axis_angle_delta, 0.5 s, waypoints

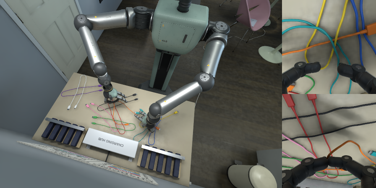R 528 -301 86, 17 19 -97, -51 86 8, 0, tips 0 -10 129, 23 88 140, 0 5 131, -23 88 139. L 614 -31 30, 0 -10 -99, 61 79 -8, 25, tips 0 22 129, 23 -102 129, 0 -20 131, -23 -102 129. Base. Camera 858 -48 966, -46 -8 -89, -26 96 5

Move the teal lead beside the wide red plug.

right position: 0.0 0.0 0.0; thumb: 0.0 0.2 -0.2; index: 0.0 0.0 0.0; middle: 0.0 -0.4 -0.3; ring: 0.0 0.0 0.0
left position: 0.1 0.4 -2.5; rotation: 0.14 0.10 -0.99 0.8; gripper: 1.9; thumb: 0.0 -0.1 0.0; index: 0.0 0.0 -0.1; middle: 0.0 0.1 0.0; ring: 0.0 0.0 -0.1
base: 0.0 0.0 0.0
